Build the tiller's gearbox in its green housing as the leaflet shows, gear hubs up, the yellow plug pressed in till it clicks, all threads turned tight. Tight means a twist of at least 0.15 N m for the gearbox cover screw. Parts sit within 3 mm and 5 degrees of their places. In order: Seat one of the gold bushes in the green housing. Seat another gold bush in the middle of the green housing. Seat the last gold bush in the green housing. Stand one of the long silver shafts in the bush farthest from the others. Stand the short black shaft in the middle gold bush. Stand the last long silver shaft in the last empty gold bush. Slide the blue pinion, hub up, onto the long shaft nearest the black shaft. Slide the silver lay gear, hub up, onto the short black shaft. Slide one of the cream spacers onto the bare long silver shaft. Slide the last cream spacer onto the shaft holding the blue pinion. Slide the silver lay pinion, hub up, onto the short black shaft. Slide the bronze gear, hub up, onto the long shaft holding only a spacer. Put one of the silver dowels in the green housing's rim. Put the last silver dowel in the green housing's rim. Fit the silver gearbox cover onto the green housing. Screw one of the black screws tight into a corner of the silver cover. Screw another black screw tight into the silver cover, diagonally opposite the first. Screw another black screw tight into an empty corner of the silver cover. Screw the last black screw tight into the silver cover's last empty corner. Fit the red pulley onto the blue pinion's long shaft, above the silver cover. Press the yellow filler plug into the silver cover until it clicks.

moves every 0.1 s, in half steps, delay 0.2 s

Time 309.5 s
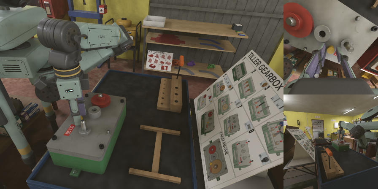C536 R456592350501600500527499404031e480559432

R453442508502500499540
R424466512500500500540e498486476
R415492514500500500540e504496476
R423500514500500500540e501494479
R443500511502500501540e503496479
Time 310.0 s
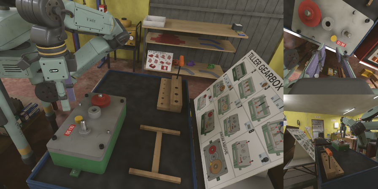C536 R445579352501600499527499404038e477553428

R461500508501500502540e510506477
R478500504501500502540e510508483
R490500503501500502540
R498500501500500500540
R500500500500500500535
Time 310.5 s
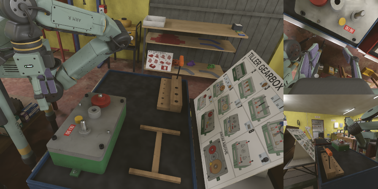C536 R434579354501600500527499404077e478553424

hold
hold
hold
hold
hold
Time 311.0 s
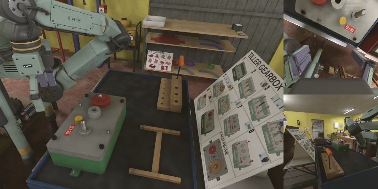C536 R433579354501600500527500404120e478553424

hold
hold
hold
hold
hold
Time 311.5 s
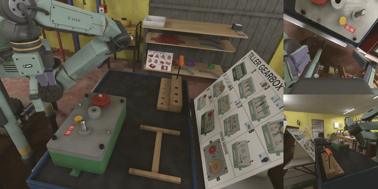C536 R433579354501600500527500404120e478553424

hold
hold
hold
hold
hold
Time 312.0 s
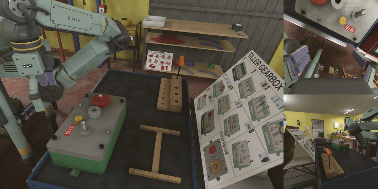C536 R433579354501600500527500404120e478553424

done
